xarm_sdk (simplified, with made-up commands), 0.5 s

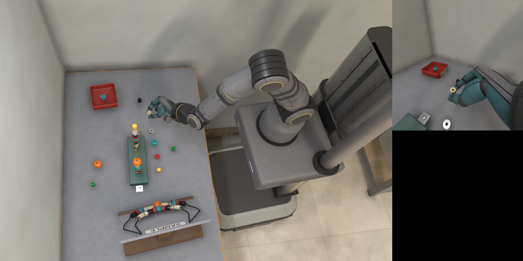R 472 -141 832, 67 0 -74, 0 -100 0, 2, tips 13 28 104, 14 48 105, 6 37 57. Base. Camera 570 431 1959, -19 -38 -90, -97 22 11
arm.set_servo_cartesian([472.4, -141.0, 832.2, 179.9, -42.0, 0.2])
arm.set_gripper_position(20)
arm.move_thumb(12.9, 27.9, 104.4)
arm.move_index(14.2, 48.1, 105.2)
arm.move_middle(5.7, 36.7, 57.3)
base.move(0.0, 0.0, 0.0)

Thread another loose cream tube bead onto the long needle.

arm.set_servo_cartesian([496.2, -60.9, 933.5, 179.9, -42.0, 0.2])
arm.set_gripper_position(3)
arm.move_thumb(14.0, 38.3, 101.3)
arm.move_index(15.5, 37.9, 101.5)
arm.move_middle(5.8, 36.8, 53.5)
base.move(0.2, 0.1, 0.0)
